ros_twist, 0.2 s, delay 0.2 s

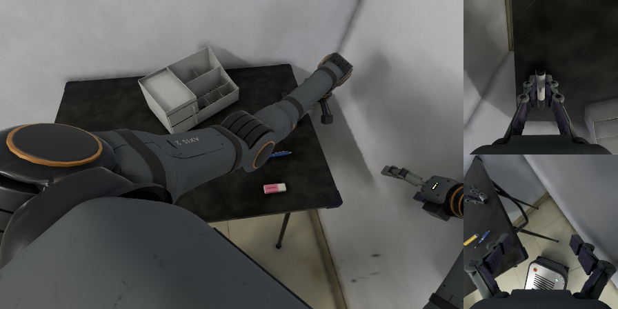R 572 -136 841, 40 47 -79, 18 -88 -43, 106. L 663 200 785, 11 25 -96, -84 54 5, 15. Camera 108 42 1400, 41 32 -86, 62 -78 0

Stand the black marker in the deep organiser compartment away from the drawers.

right_twist: {linear: {x: 0.000, y: 0.000, z: 0.000}, angular: {x: 0.00, y: 0.00, z: 0.00}}
right_gripper: {position: 0.106}
left_twist: {linear: {x: -0.026, y: 0.079, z: 0.036}, angular: {x: 0.24, y: 0.37, z: -0.55}}
left_gripper: {position: 0.000}
